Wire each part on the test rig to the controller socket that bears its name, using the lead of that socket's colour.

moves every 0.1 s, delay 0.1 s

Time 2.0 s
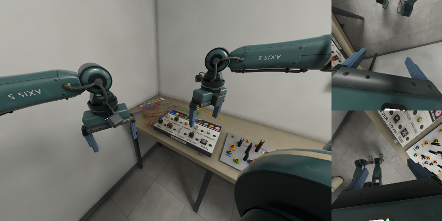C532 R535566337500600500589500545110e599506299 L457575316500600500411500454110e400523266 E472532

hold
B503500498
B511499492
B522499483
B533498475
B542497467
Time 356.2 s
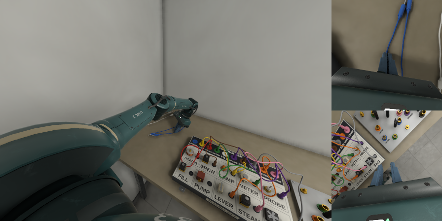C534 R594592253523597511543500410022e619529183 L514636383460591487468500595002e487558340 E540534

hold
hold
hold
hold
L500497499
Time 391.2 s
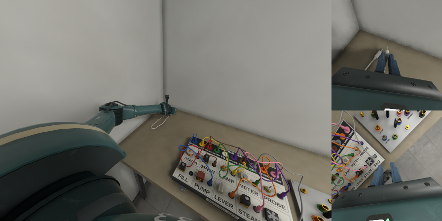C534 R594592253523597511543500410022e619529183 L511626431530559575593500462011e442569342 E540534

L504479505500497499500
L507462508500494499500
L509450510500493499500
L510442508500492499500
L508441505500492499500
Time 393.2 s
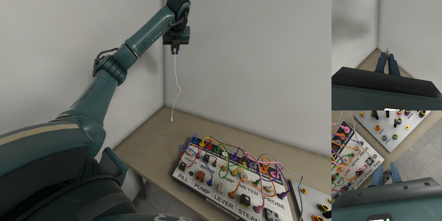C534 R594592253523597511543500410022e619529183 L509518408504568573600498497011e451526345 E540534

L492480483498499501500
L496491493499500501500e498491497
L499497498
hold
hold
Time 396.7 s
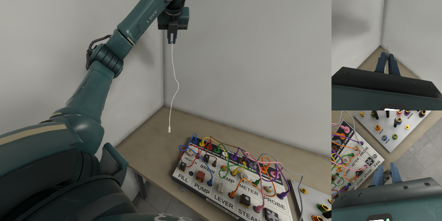C534 R594592253523597511543500410022e619529183 L505509400502571571600500498011e451520343 E540534

hold
hold
hold
hold
hold
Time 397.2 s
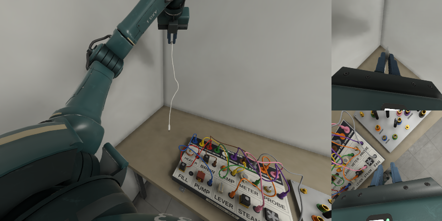C534 R594592253523597511543500410022e619529183 L505509400502571571600500498011e451520343 E540534

hold
hold
hold
hold
hold
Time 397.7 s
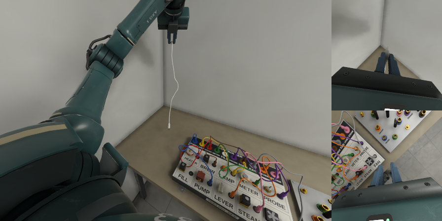C534 R594592253523597511543500410022e619529183 L505509400502571571600500498011e451520343 E540534

hold
hold
hold
hold
hold
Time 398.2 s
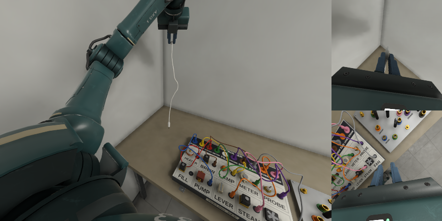C534 R594592253523597511543500410022e619529183 L505509400502571571600500498011e451520343 E540534

hold
hold
hold
hold
hold
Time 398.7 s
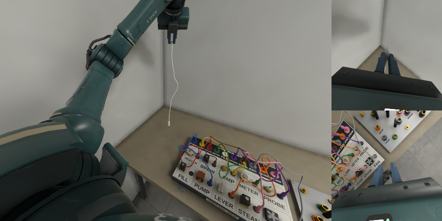C534 R594592253523597511543500410022e619529183 L505509400502571571600500498011e451520343 E540534

hold
hold
hold
hold
hold
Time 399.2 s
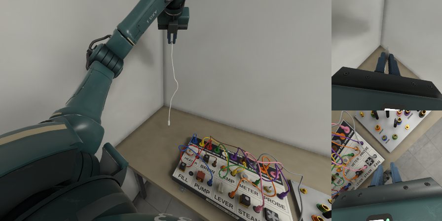C534 R594592253523597511543500410022e619529183 L505509400502571571600500498011e451520343 E540534

hold
hold
hold
hold
hold
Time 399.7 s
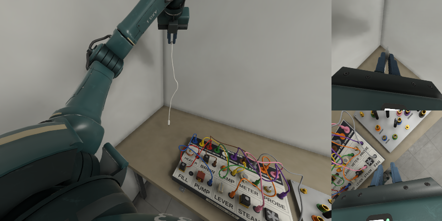C534 R594592253523597511543500410022e619529183 L505509400502571571600500498011e451520343 E540534

hold
hold
hold
hold
hold
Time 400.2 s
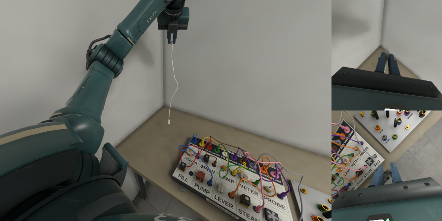C534 R594592253523597511543500410022e619529183 L505509400502571571600500498011e451520343 E540534

L505501501501501500500
L512502503503503499500
L521504506505506498500
L527504508507508498500
L532505509508509498500
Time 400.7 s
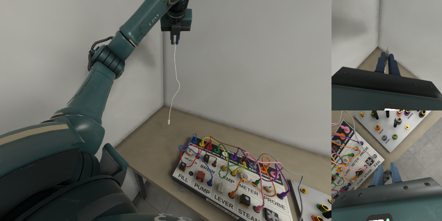C534 R594592253523597511543500410022e619529183 L510509402506568573600499493011e452521343 E540534

L534505509508509498500
L534505509508509498500
L533505509509510497500
L533506509509510497500
L533505508509509497500
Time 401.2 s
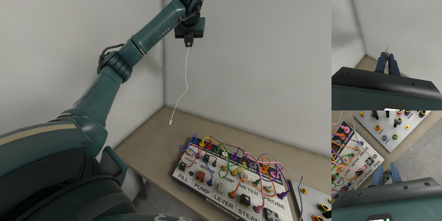C534 R594592253523597511543500410022e619529183 L526512406520557580597497478011e457525345 E540534

L534505508508509498500
L534505508508510498500
L533504508509510497500
L533505508509509497500
L530509507508508498500
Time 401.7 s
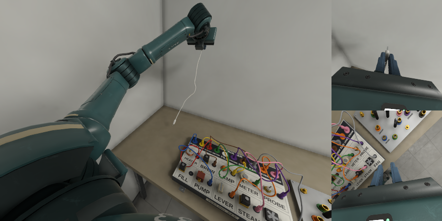C534 R594592253523597511543500410022e619529183 L545515410537542583592498460011e463530346 E540534

L527515505506508499500
L518524501505507502500
L510533494505507507500
L507535482507510516500
L508532472509514524500
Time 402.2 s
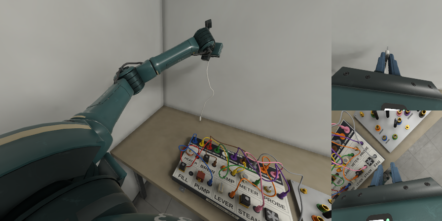C534 R594592253523597511543500410022e619529183 L559526412550532580584506446011e465537346 E540534

L509527466510518530500
L508525465511519532500e493490499
L508523466512519531500e496490499
L508523467512519529500
L508523467511520529500
